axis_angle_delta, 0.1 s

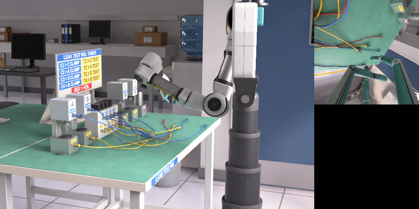R 369 -398 142, -19 -64 -74, -21 -72 67, 49, tips 0 53 154, 17 10 199, -18 10 199. Base. Camera -21 1854 562, 19 -96 -18, -98 -20 0

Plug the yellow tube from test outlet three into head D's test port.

position: -1.8 -2.7 -5.9; rotation: -0.02 0.00 -1.00 10.0; gripper: 4.9; thumb: 0.0 0.0 0.0; index: 0.0 0.0 0.0; middle: 0.0 0.0 0.0
